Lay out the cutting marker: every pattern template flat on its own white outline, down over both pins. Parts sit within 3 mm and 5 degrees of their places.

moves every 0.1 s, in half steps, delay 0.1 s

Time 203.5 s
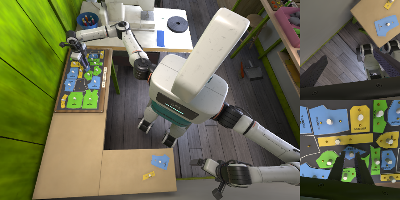C566 R401735416500600500519500598026e475664433 L584699241500600500414500551128e659638246

R524470413e492500496 Le500496503
R530480392e484502493
R537488384e480500491
R541496383e470500486
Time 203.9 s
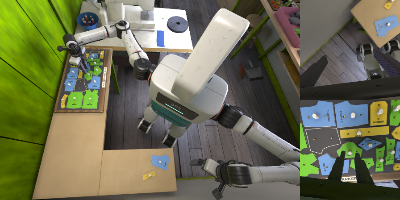C566 R406728398499600500519500598026e473663432 L584699241500600500414500551128e659638246

R544500383e465502482
R547502384e458502477
R551500386e449494469
R554500386e443498462
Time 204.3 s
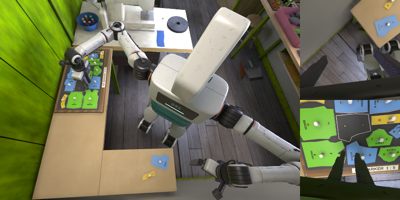C566 R416727372499600501519499598026e466663429 L584699241500600500414500551128e659637246

R558500388
R559500392
R563502394
R566500394
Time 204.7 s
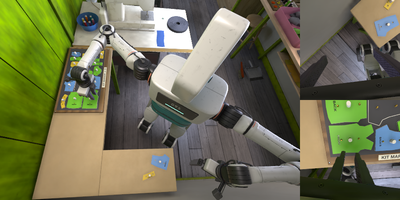C566 R429727348499600501519499598026e452662419 L584699241500600500414500551128e659638246

R568500397
R572500399
R576500401
R578500402
